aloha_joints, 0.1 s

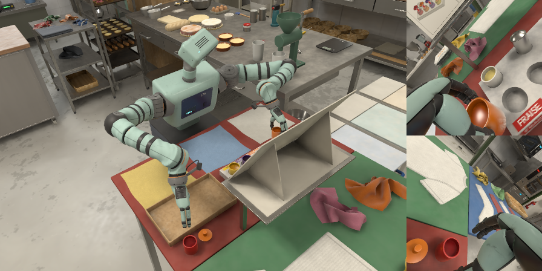R joints 121 80 -107 82 -119 73 -139, 652 -411 989, 0 0 -100, 87 -50 0, 66, tips 13 1 105, 18 79 105, 4 79 105. L joints 84 78 -55 131 95 -101 108, 497 200 939, 0 0 -100, -100 -3 0, 43, tips 13 -8 105, 20 -63 105, 5 -64 105. Torso joints 153. Base. Camera 1230 -691 1828, -66 43 -62, 59 80 -7
[1.469, 1.357, -0.968, 2.292, 1.652, -1.768, 1.878, 0.53, 0.013, -0.008, 0.105, 0.020, -0.063, 0.105, 0.005, -0.064, 0.105, 2.110, 1.400, -1.861, 1.436, -2.079, 1.276, -2.430, 0.81, 0.013, 0.001, 0.105, 0.018, 0.079, 0.105, 0.004, 0.079, 0.105, 0.153, 0.000, 0.000, 0.000]

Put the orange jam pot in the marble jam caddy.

[1.554, 1.213, -1.034, 2.254, 1.669, -1.867, 2.017, 0.35, 0.014, -0.027, 0.102, 0.019, -0.054, 0.103, 0.005, -0.055, 0.102, 2.109, 1.401, -1.861, 1.436, -2.079, 1.276, -2.431, 0.82, 0.013, 0.001, 0.104, 0.018, 0.079, 0.105, 0.004, 0.078, 0.105, 0.153, 0.000, 0.000, 0.000]
